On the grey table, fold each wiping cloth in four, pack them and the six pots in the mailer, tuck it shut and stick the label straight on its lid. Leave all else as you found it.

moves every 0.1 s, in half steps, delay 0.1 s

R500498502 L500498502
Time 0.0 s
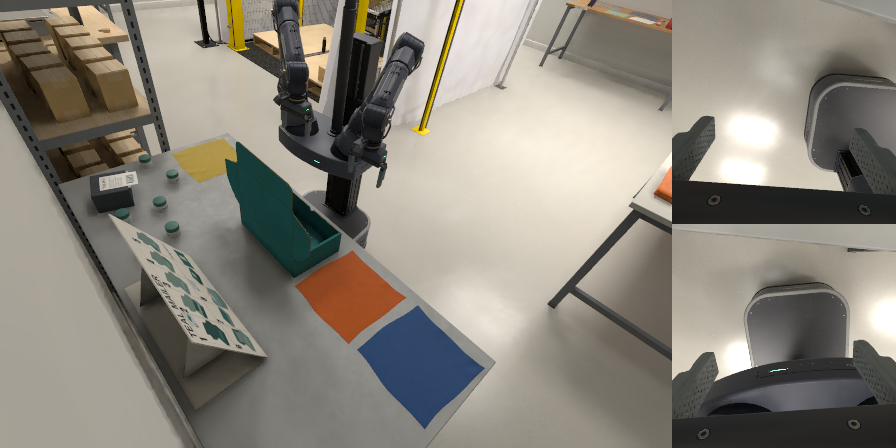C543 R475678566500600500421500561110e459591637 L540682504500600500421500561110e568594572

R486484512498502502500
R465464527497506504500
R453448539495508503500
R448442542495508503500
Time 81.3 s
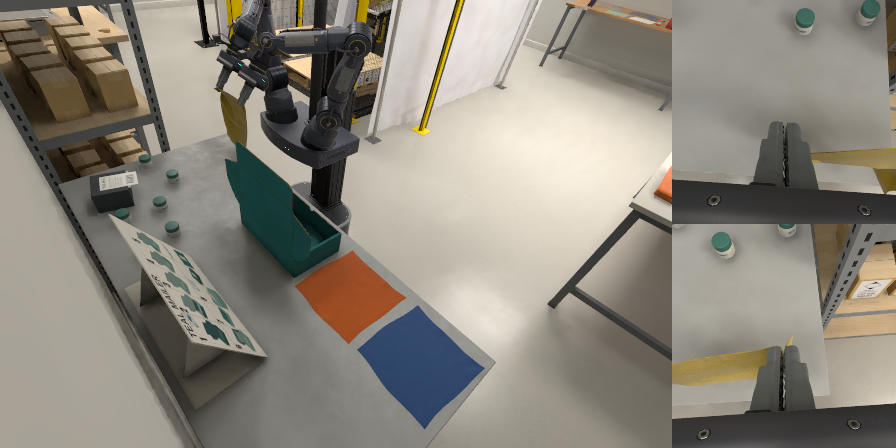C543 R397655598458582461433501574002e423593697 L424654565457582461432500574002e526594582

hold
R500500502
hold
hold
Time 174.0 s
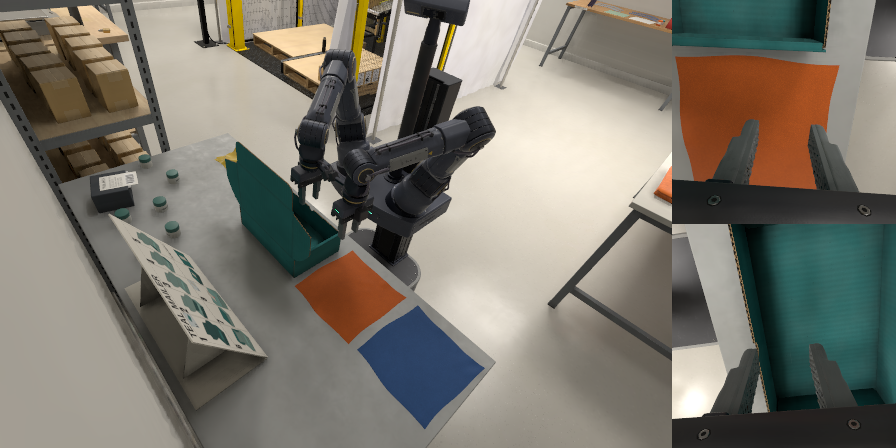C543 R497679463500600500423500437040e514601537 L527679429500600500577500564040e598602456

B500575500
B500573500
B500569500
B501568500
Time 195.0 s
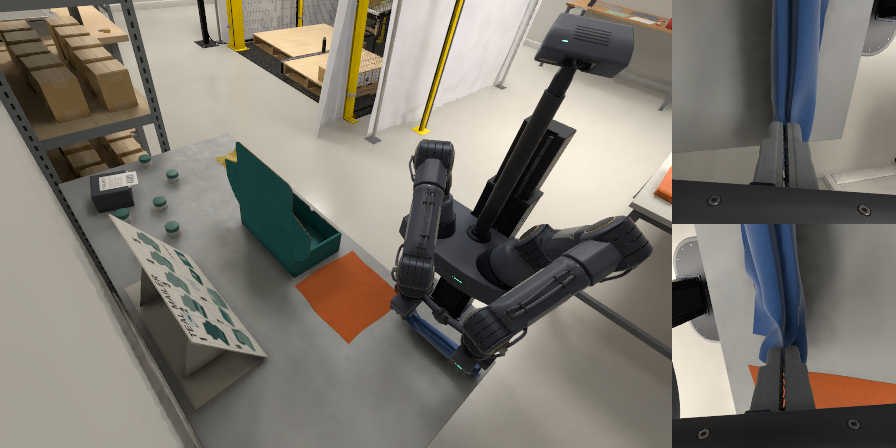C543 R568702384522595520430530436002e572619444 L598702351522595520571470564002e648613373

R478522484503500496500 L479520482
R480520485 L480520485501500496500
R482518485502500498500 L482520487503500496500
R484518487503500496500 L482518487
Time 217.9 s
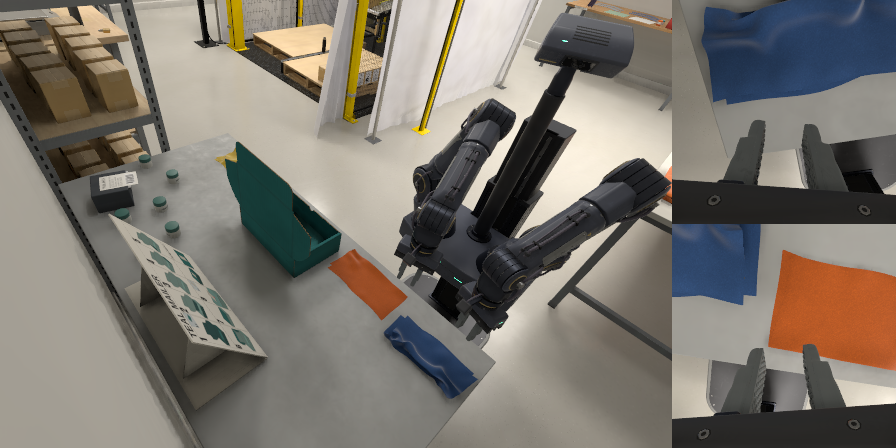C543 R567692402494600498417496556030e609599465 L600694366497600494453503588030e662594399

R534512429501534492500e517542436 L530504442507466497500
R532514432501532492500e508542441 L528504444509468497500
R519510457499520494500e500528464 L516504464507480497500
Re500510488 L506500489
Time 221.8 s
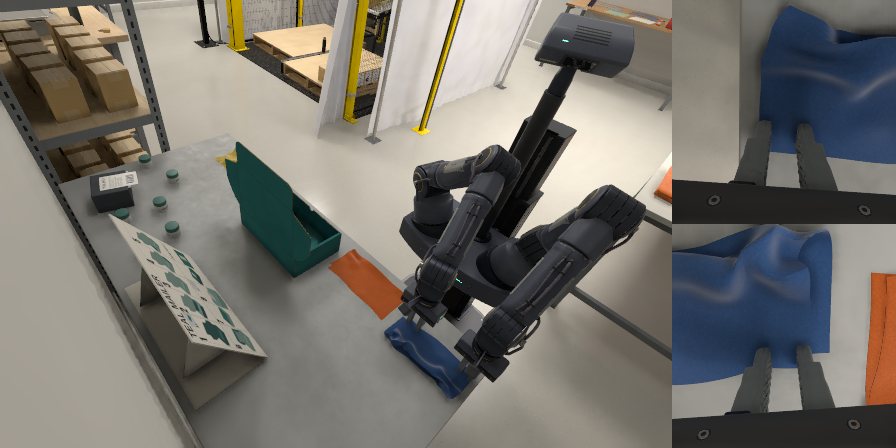C543 R575717384500600500433500574021e611617440 L604717351500600500433500574021e647603386

R507500497 L495500507
hold
L499500504
hold
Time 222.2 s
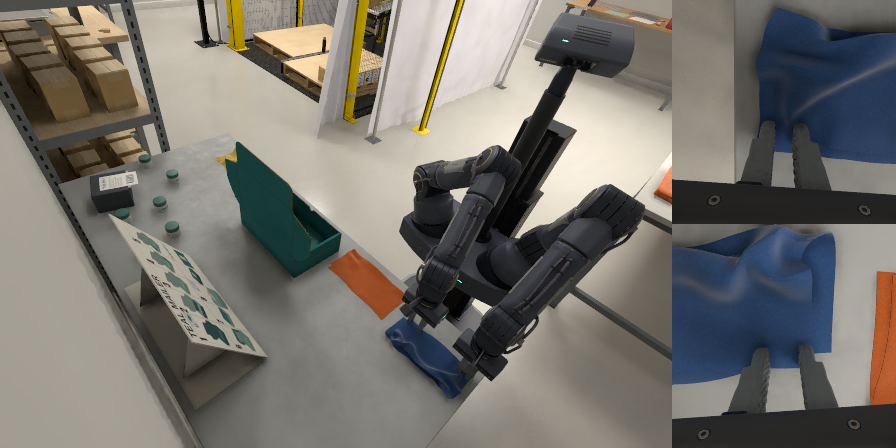C543 R576717384500600500433500574023e612618440 L603717351499600500433500574014e647603386

hold
hold
hold
hold
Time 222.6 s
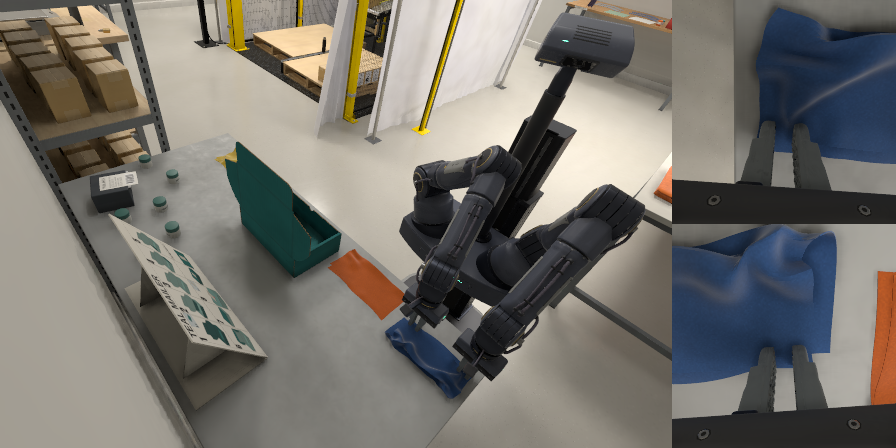C543 R576717383500600500433500574013e612618440 L603717352499600500433500574014e647603386

R494500509500500500517 L507500497498500498516
R490500512 L510500491
R492500511 L509500493500500500500
hold
R499500504
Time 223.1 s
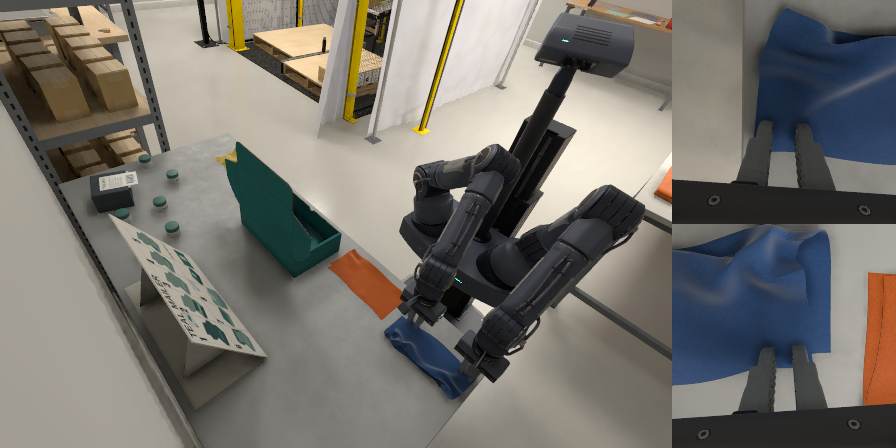C543 R574717385500600500433500574019e611617441 L604717350500600500433500574025e647603386

hold
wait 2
R500504502 L500502502
R500506502 L500504502
hold
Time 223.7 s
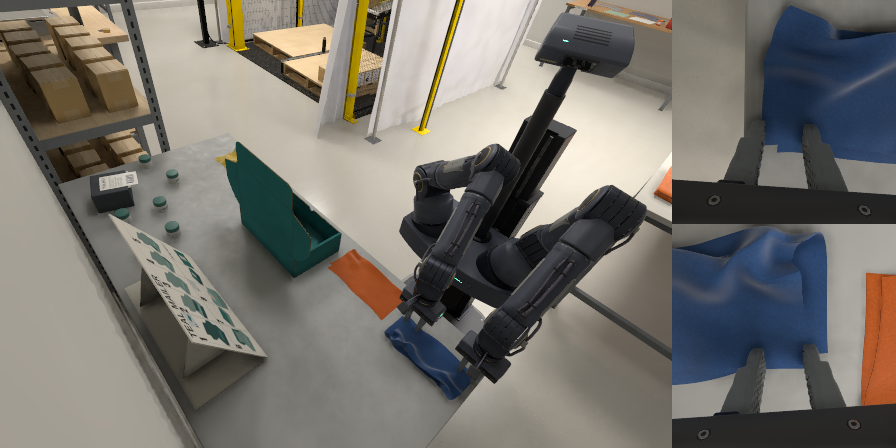C543 R574717385500600500433500574030e611617441 L604717350500600500433500574030e647603386

hold
R502506500500500500490 L497504504500500500490
R504506499500500500490 L497504506500500500490
R504506499500500500490 L497504506500500500490
hold
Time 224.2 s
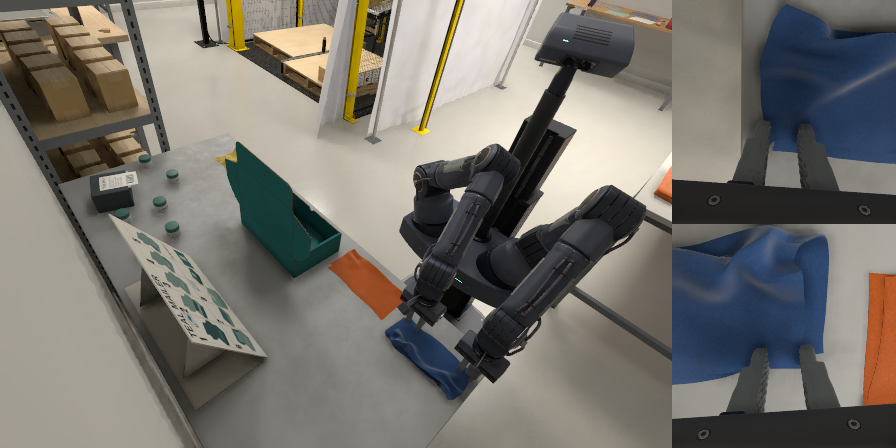C543 R575717384500600499433500574021e611617441 L604717351499600500433499574020e647603386

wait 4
L502504502498500498503
hold
R502506502500500500492 L499504504500500500493
R504506499 L497504506
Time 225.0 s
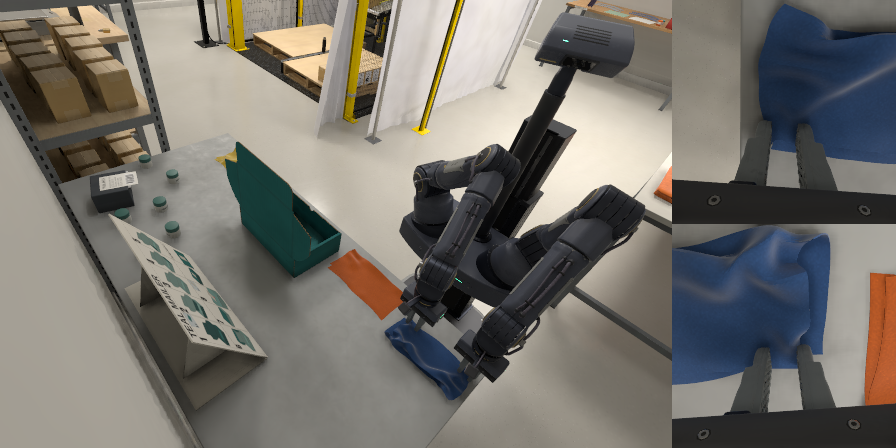C543 R575717384500600499433500574021e611617441 L604717351500600500433500574020e647603386

L497504508
R504506499
hold
hold
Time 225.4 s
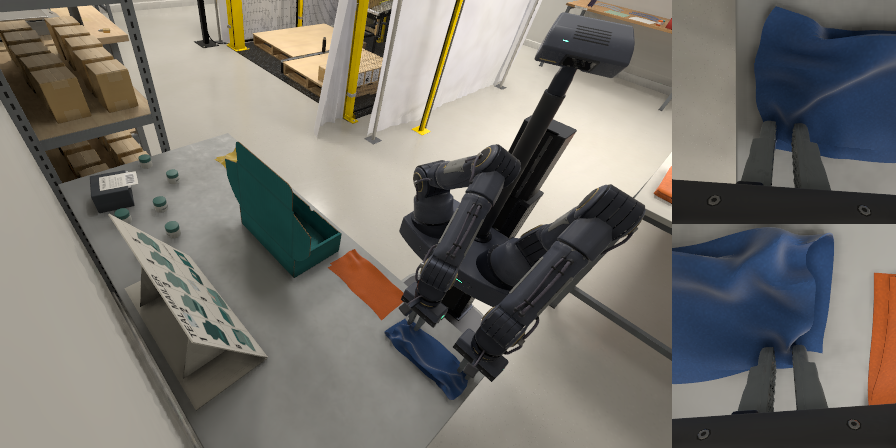C543 R575717384500600499433500574013e611617440 L603717351500600500433500574013e647603386

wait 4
R502506502500500498493 L499504504500500500493
R504506501500500498493 L499504506500500500493
R504506501502500500493 L499504506500500498493
R502506502502500500495 L499504504
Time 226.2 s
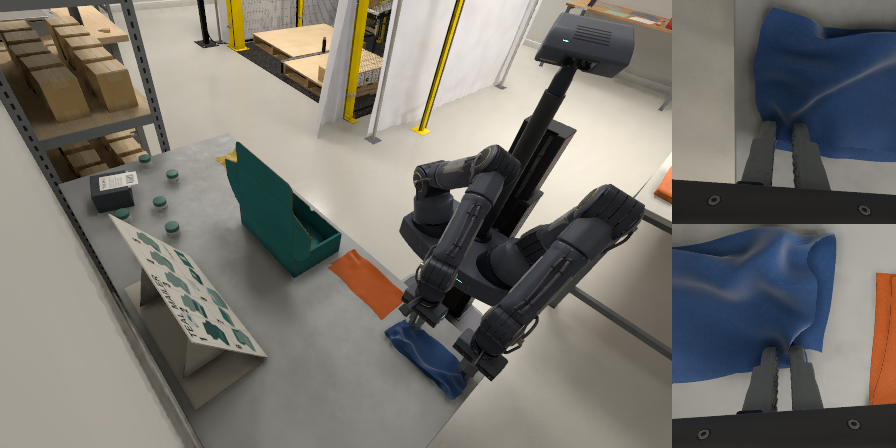C543 R576717383500600499433501574009e611617440 L603717352499600500433500574010e646603386

L500504502500498500495
hold
hold
R502506502500500500500
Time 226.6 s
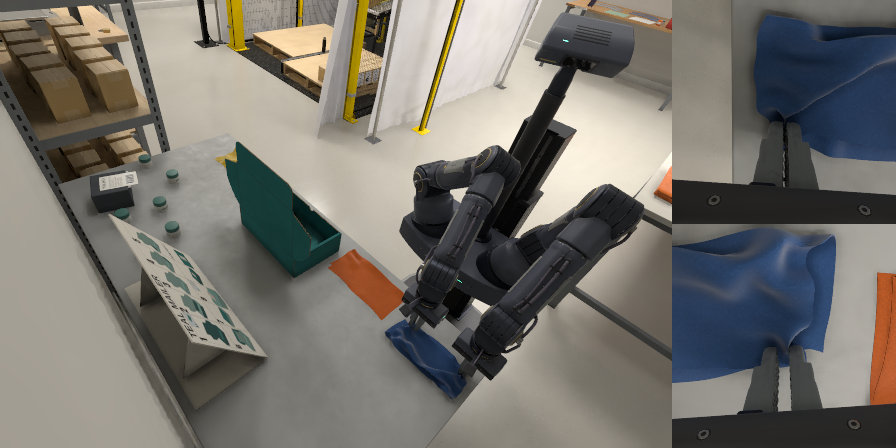C543 R576717383500600500433500574007e611618440 L603717352500600500433500574002e646603386

hold
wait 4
R499502504 L502502500
R499500504 L502498500
hold
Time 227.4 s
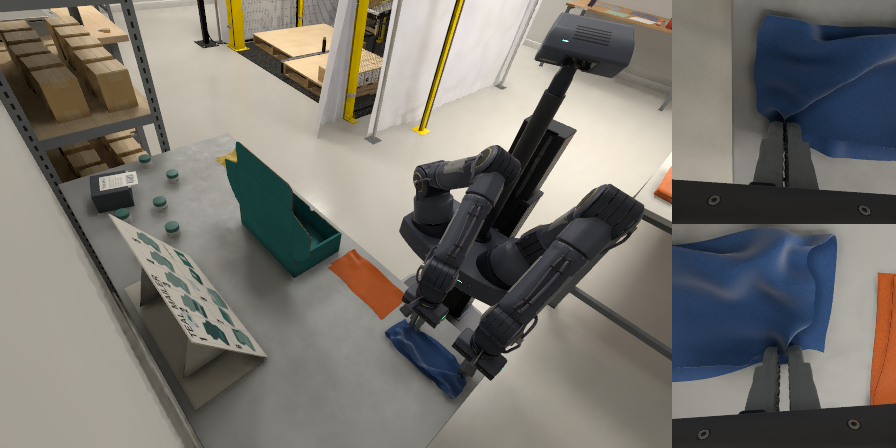C543 R576717383500600500433500574007e611617440 L603717352500600500433500574002e646603386

hold
hold
hold
hold
hold
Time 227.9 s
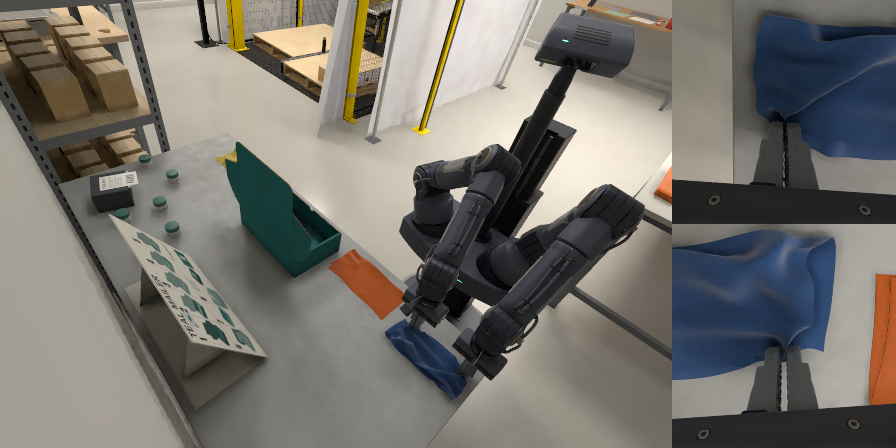C543 R575716383500600499433500574005e611617441 L603717352500600500433500574002e646603386

R501496504502500500490 L500486502
R499482504 L498474500
R499476506 L498468500
R497474504 L500472500
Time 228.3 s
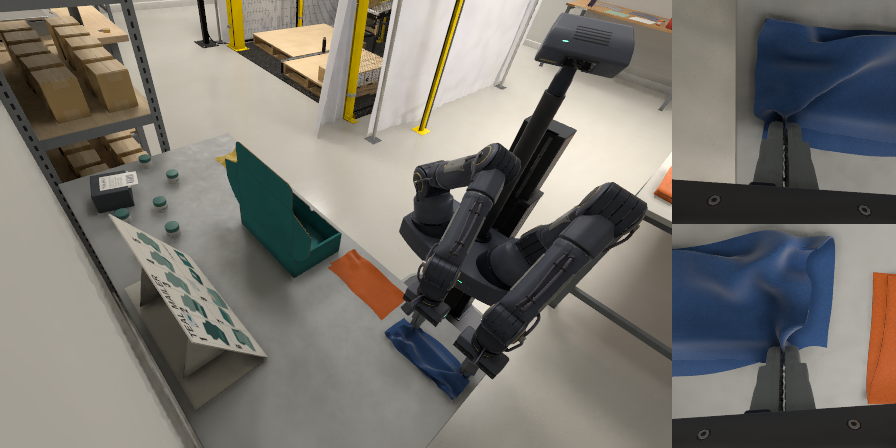C543 R576714383500600500432500574002e611616441 L603714351500600500433500574002e648602387

R497482504 L500482502
L500492502
hold
hold
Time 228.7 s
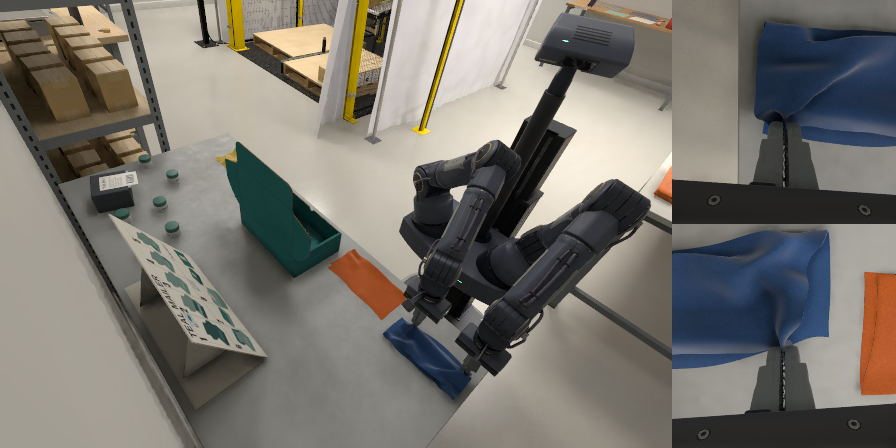C543 R575711383500600500432500574002e611615442 L602711352500600500433500574002e649601389

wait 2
R491478505 L498478498
R485458506e496490511 L494456497
R479446505e494486513 L490444496
R479448505500502500500e490488511 L491448494
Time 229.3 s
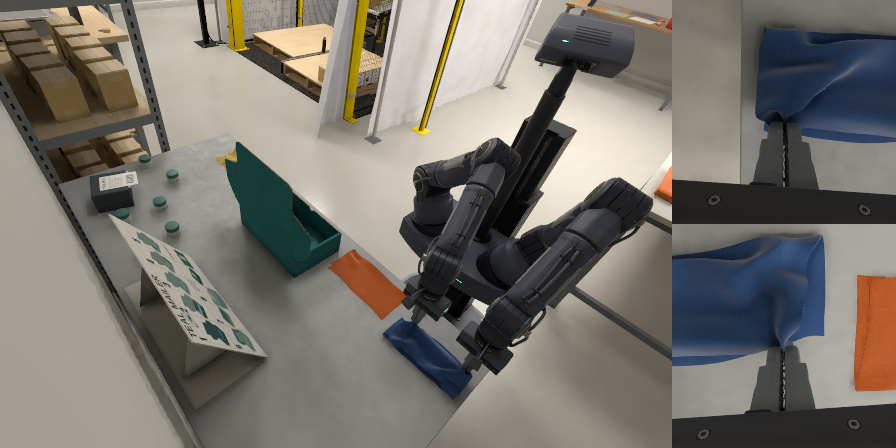C543 R574707383500600500432500574002e611614444 L602707351499600500433499574002e651600390

R477450504e487488508 L489448490
R475452504e487492506 L491450490
R474450500 L490450488
R472450499 L488450486
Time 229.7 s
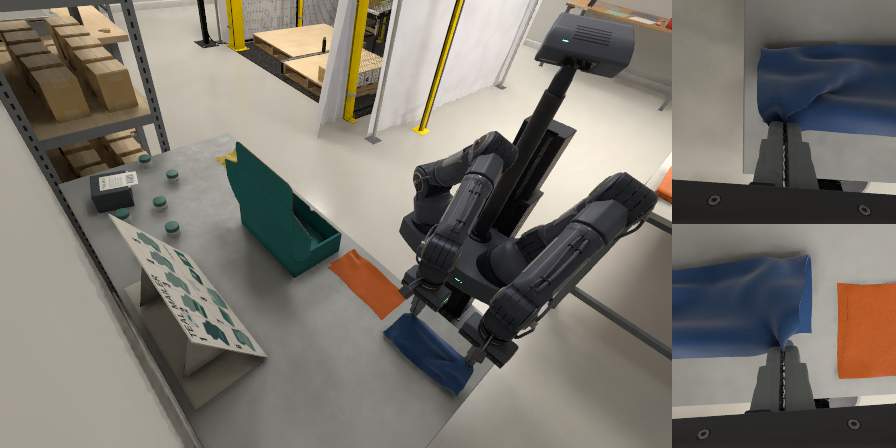C543 R570697383501600499432501574002e609611446 L599696350499600501433499574002e653598392

R472452495 L485452483
R471452493 L483452483
R471454491 L481454481
R469454489 L481454481
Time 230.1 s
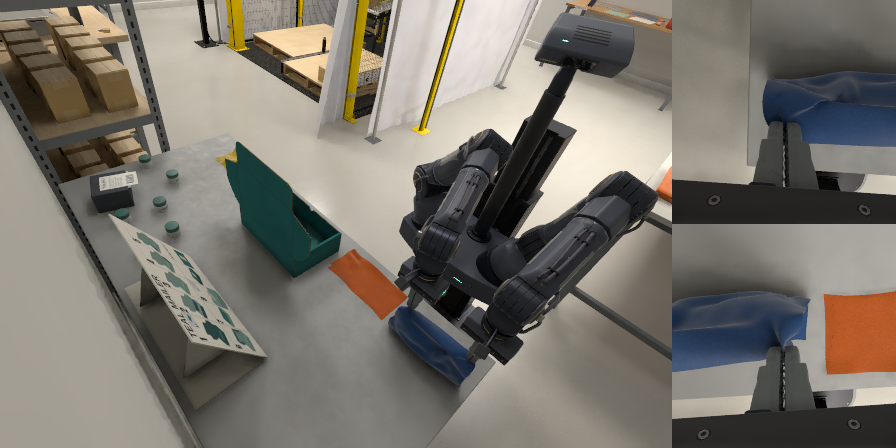C543 R566687380501600499433501574002e605610447 L596686347499600501433499574002e653598392

R468454486 L479454478
R468458486 L479458478
R479474494 L489474484
hold
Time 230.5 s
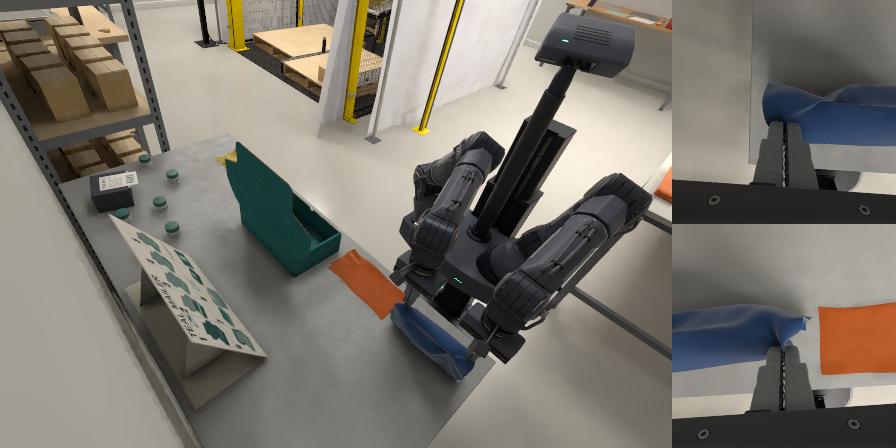C543 R560678377501600499433501574002e600612445 L591678343499600501433499574002e650599391

hold
hold
R493498507
hold
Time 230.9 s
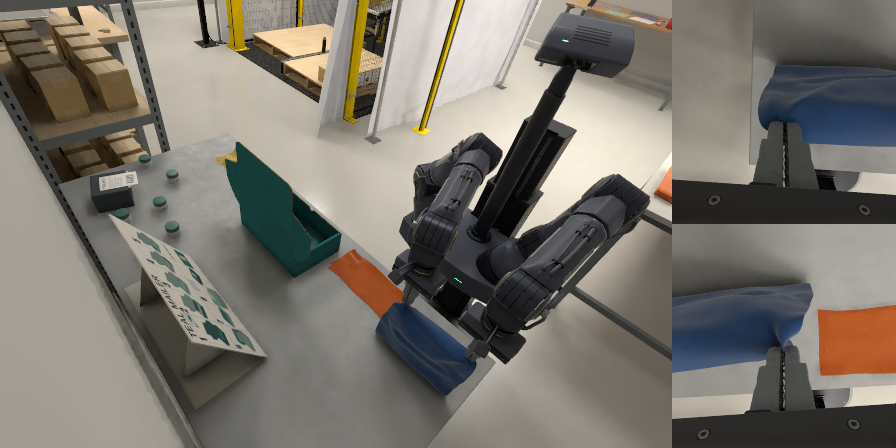C543 R560677376501600499432501574002e599612444 L590676342499600501433499574002e650600391

hold
hold
hold
hold
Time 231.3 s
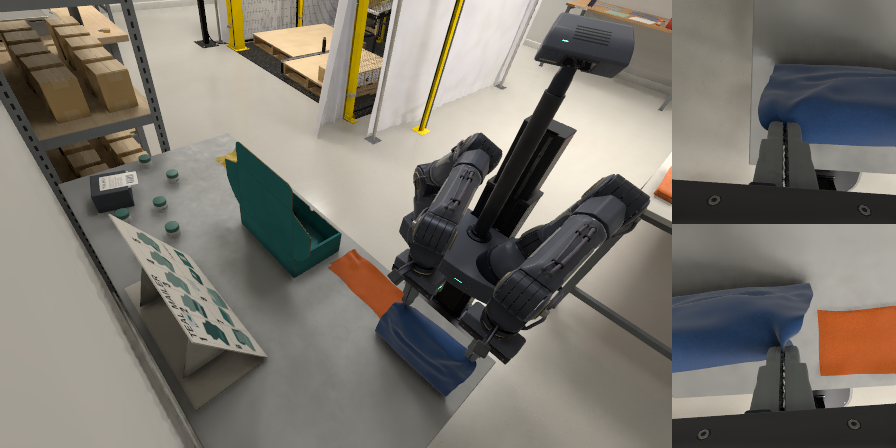C543 R560676376501600499432501574002e599612444 L590676342499600501433499574002e650600391

hold
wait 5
R482508497 L489510492
R472520485 L476520488
R467528480 L468526484
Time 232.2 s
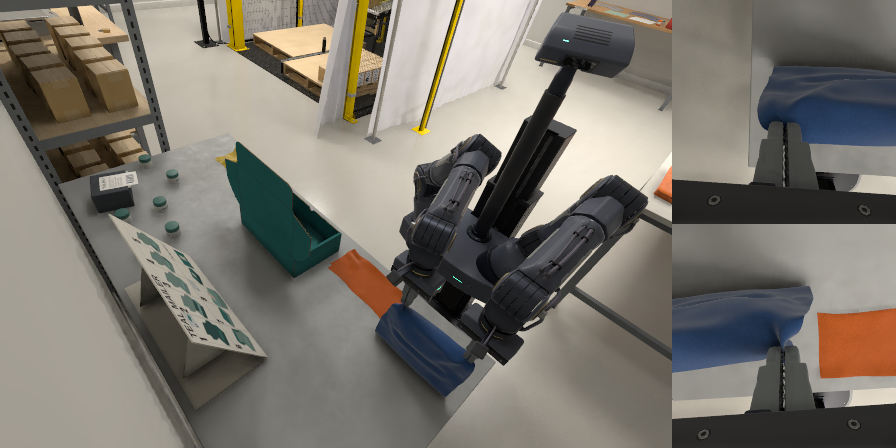C543 R558677375500600499433501574002e598613443 L588678342499600501433499574002e648600390

R469528479 L470526487
R471526481 L470526487498500500500
R471526481 L470526485
R471528481 L470528483
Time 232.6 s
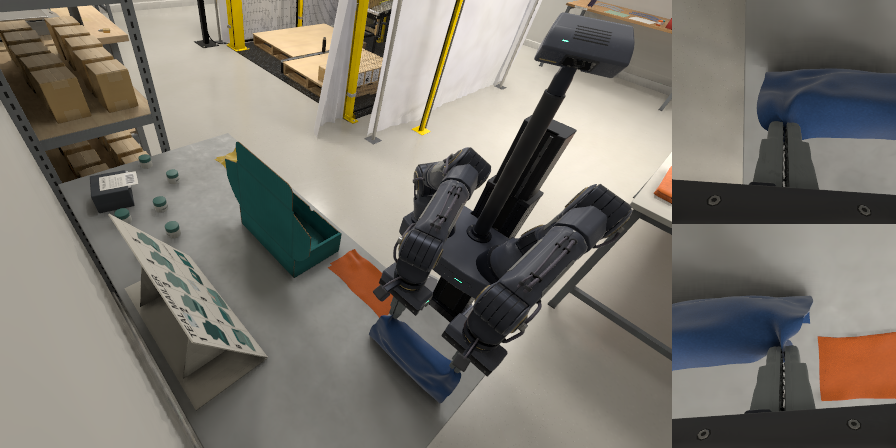C543 R552683370500600500433500574002e593619438 L582683338500600500433500574002e641604387

R471528481 L472528483
R471528481 L474528484
R470528483 L476528484
R470530485 L477530482
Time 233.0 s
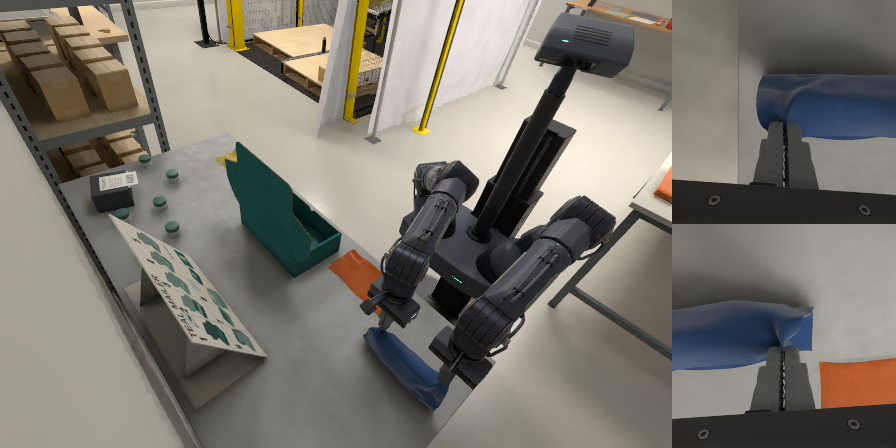C543 R546690365500600500433500574002e587627433 L576689334500600500433500574002e635609384

R472528487 L479528480
R483518493 L486518487
hold
R499496504
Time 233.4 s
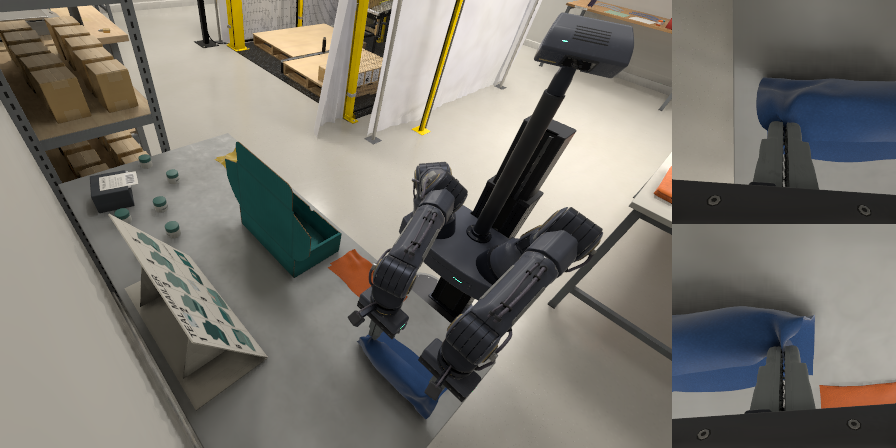C543 R541695362500600500433500574002e581634430 L572695331500600500433500574002e630615381

hold
L502498500
hold
hold
R501500506 L504500503
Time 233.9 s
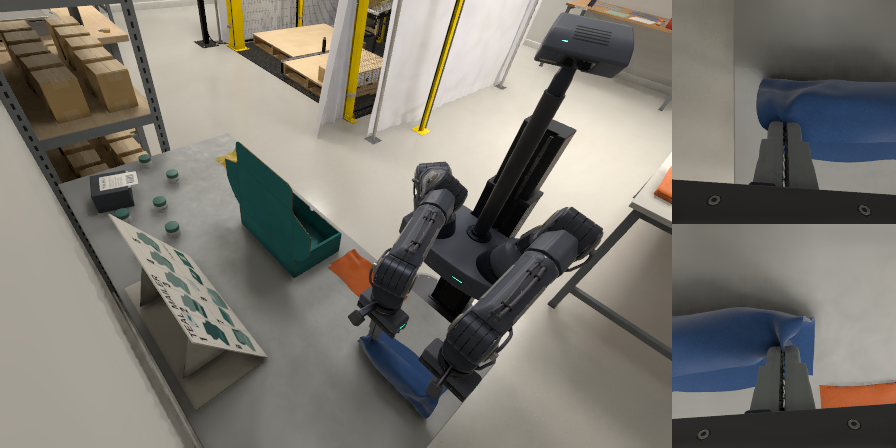C543 R541694362500600500433500574002e581633430 L572694331500600500433500574002e630615381

R508510512e516496499 L511510510
R517518519 L519518517
R522524524 L525522522
R524524526 L527524523
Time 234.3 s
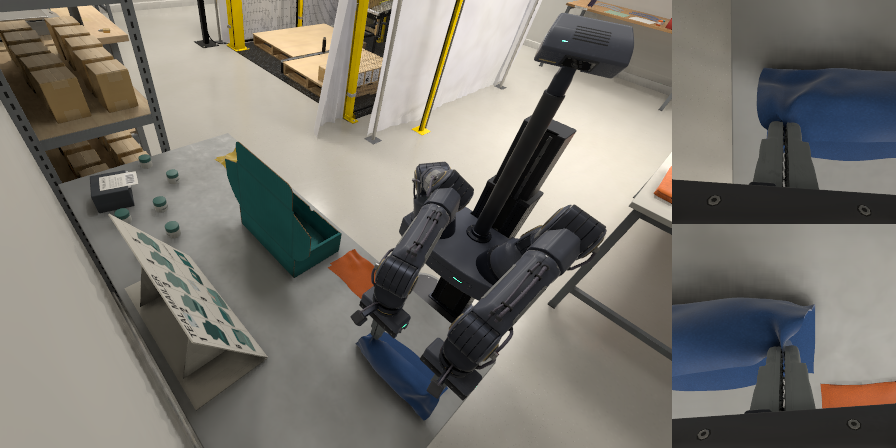C543 R544697364500600500433500574002e584632431 L574697333500600500433500574002e631613381

R524526526 L527526523
R524526524 L527526523
R524528524 L527528523
R522526524 L525528520
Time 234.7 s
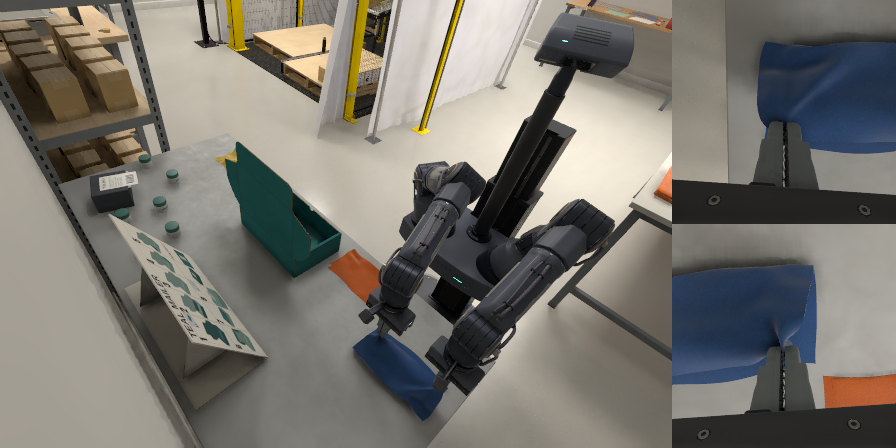C543 R549703369500600500433500574002e591627433 L579703338500600500433500574002e634611383

R520524524 L521524520
R517524521 L521524520e499496508
R515522517 L519522517
R513522516 L516520515
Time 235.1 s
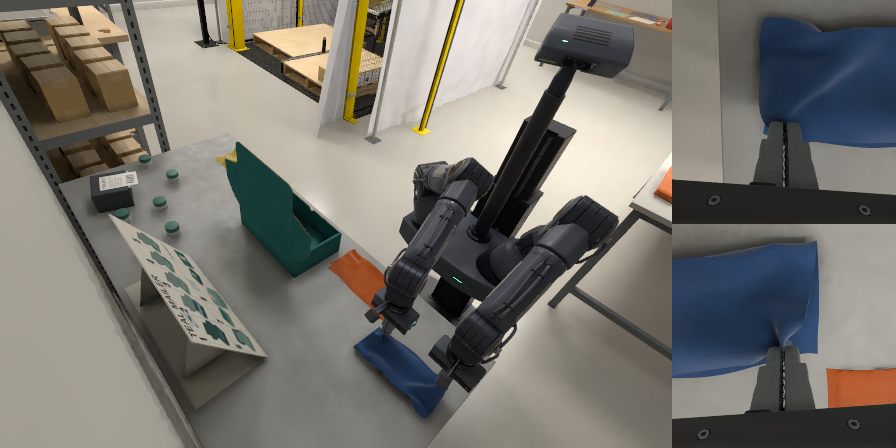C543 R553709373500600500433500574002e595624434 L584709341500600500433500574002e636609384

R508512512 L511510508
L505504505
hold
hold
R501508508 L503506505
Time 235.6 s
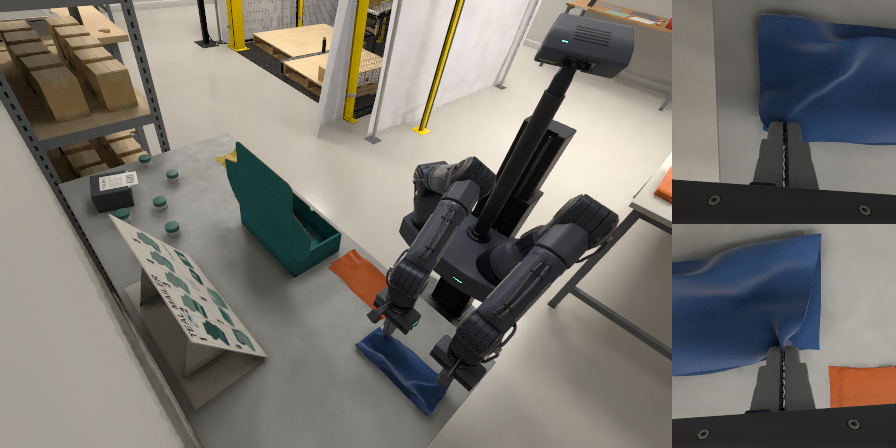C543 R554711374500600500433500574002e596624434 L585711343500600500433500574002e636609384

R504514511 L507514507
R504512511
L504502503
hold
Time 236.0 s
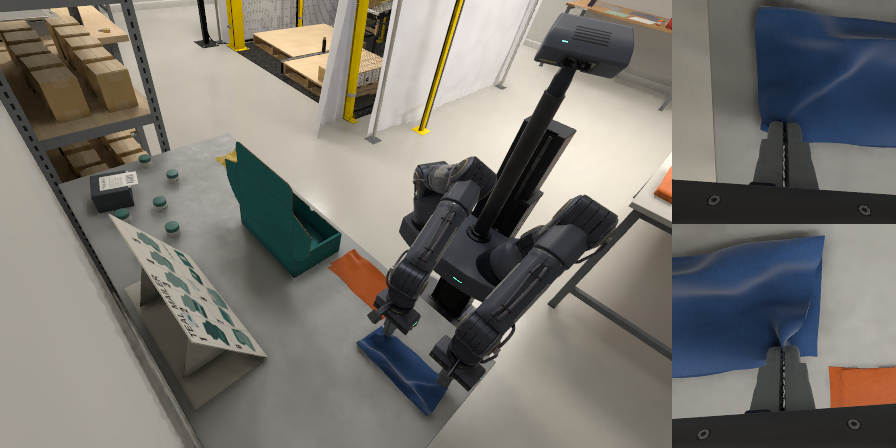C543 R555713375500600500433500574002e597623435 L586713343500600500433500574002e636609384

R498498502
hold
hold
R499498504500500500528 L502498500498500500528
hold
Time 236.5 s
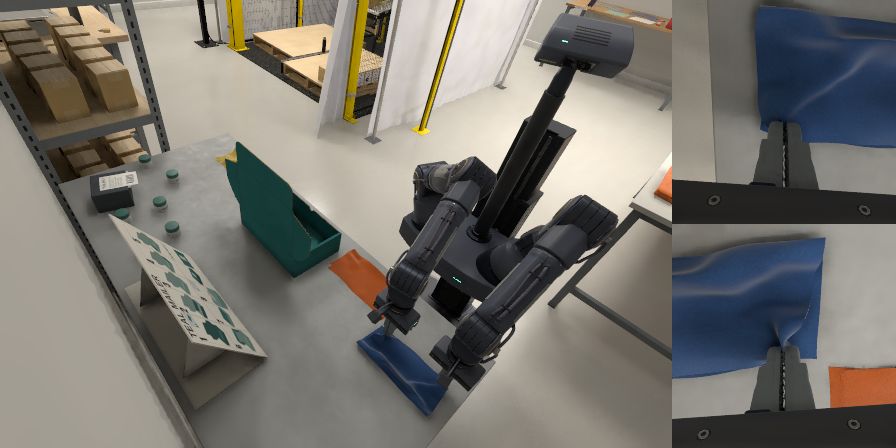C543 R555713375500600500433500574002e597623435 L586713344500600500433500574002e636609384

hold
hold
hold
hold
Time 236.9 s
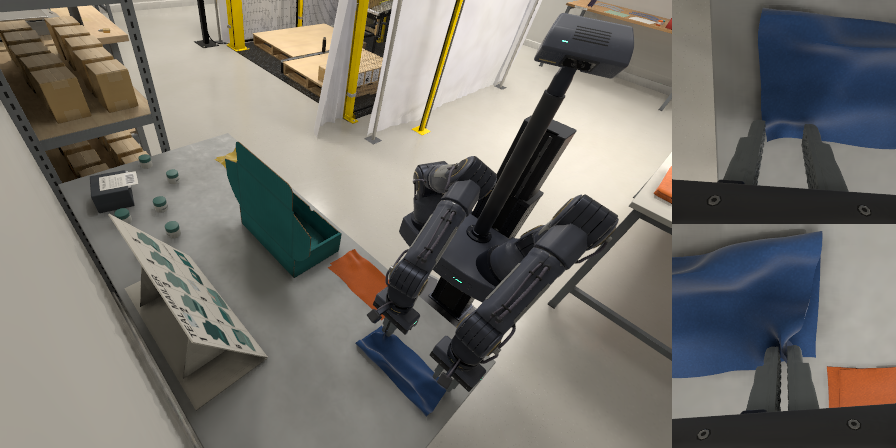C543 R555713376500600500433500574013e597623435 L586713343500600500433500574030e636609384

hold
hold
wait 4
R502500500
hold
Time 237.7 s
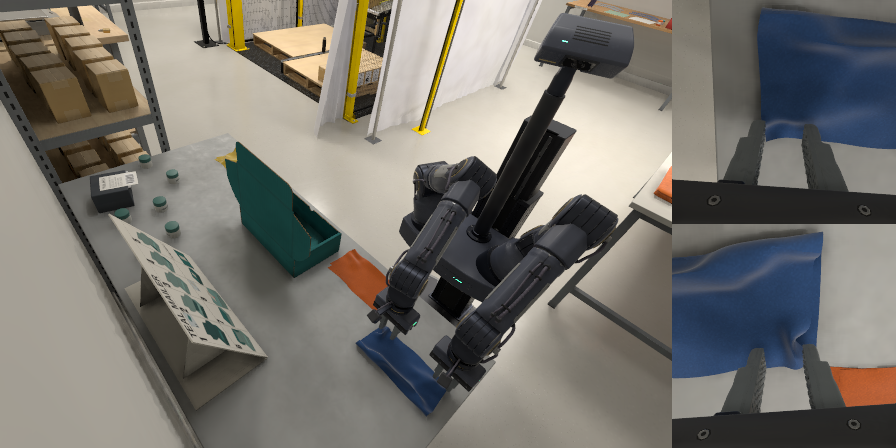C543 R555713376500600500433500574030e597623435 L586713343500600500433500574030e636609384

hold
hold
R499472504 L500472502
R499448504e507486509 L500450502
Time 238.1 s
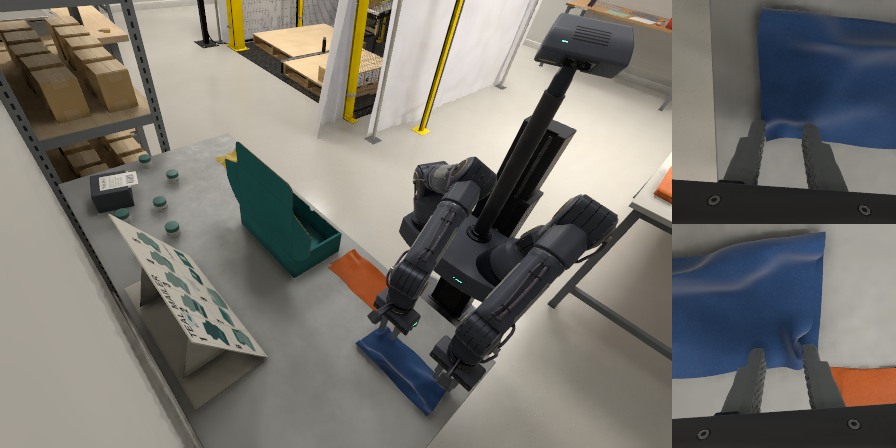C543 R555713375500600500433500574030e597624434 L586713343500600500433500574030e636609384

R502456502e505490507 L499456504500500500500
R502486502
L500498502
R500498502
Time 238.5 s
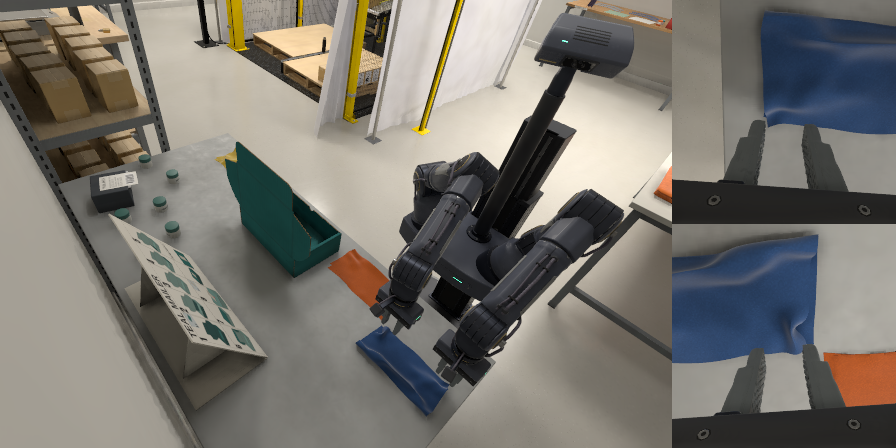C543 R555707375500600500433500574030e598621436 L586706343500600500433500574030e638607386

R501496508500500500540 L497496504500500500540
R497492540500500500540 L474490508500500500540
R494486574500500500540 L449484514500500500540
R492486594500500500540 L436486518500500500540
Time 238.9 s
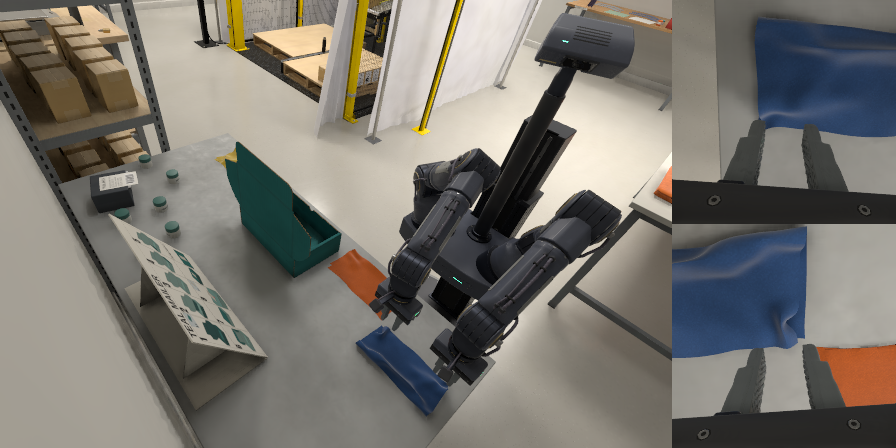C543 R555706380500600500433500574037e598619438 L582705344500600500433500574030e637607386

R494490594500500500536 L437492516500500500540
R495494592 L431500513500500500529
R497496593e508462546 L427508512
R496502599 L427516512
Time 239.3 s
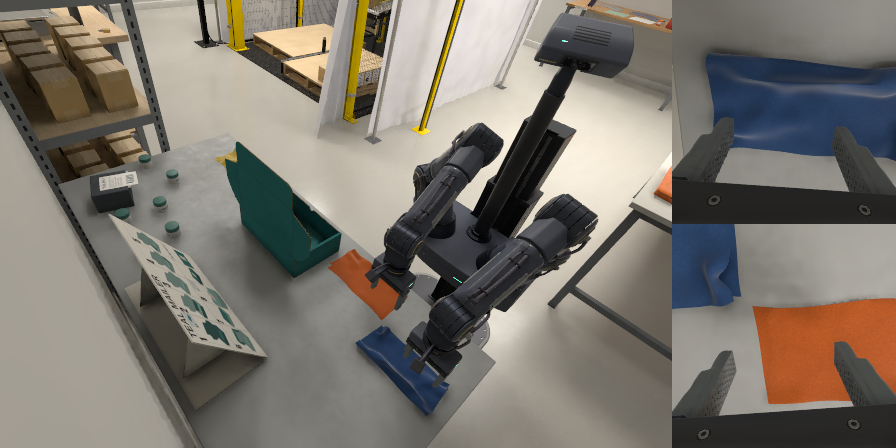C543 R553704400500600499433501574080e600608449 L568704347500600500433500574080e628611387

R496508605 L433520511
R496514607 L454522508
R498520595 L479520505
R501524565 L494520501
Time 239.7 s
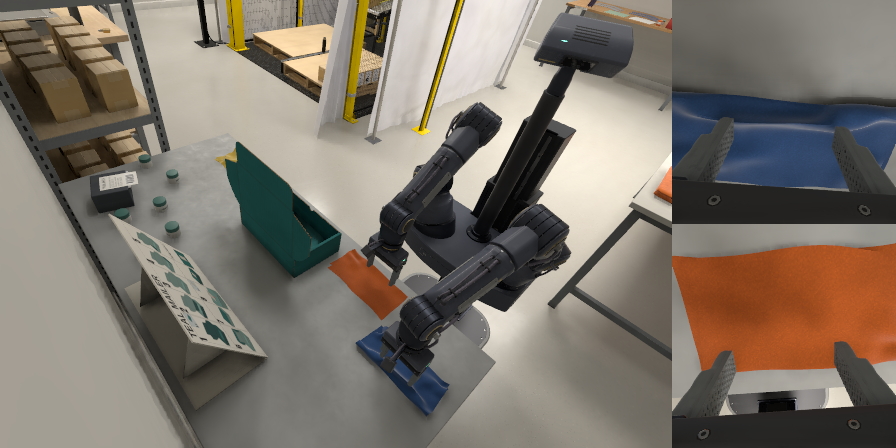C543 R552706421500600499433501574080e599600461 L556709348501600500433500574080e618619386

R500526536 L498520500
R500528514 L502522500
R501530504 L502524502
R502534500 L502524502
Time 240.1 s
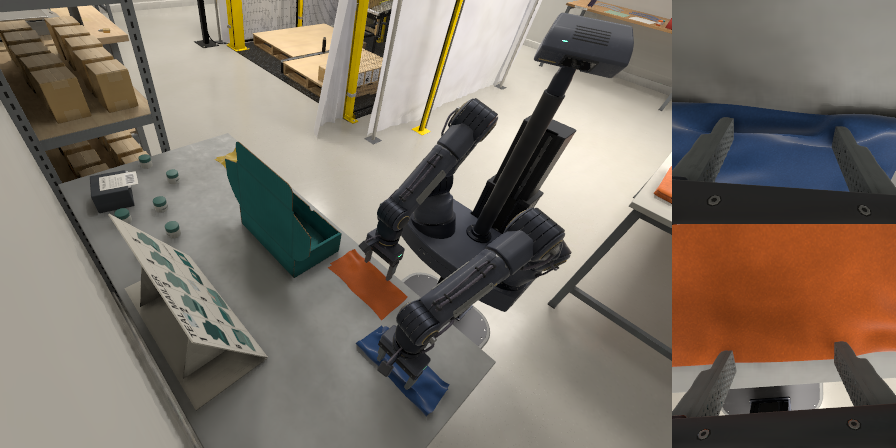C543 R552712428500600500433500574080e597599463 L556714348500600500433500574080e616621386

R502534500 L502524502
R502520500 L502514500
hold
hold
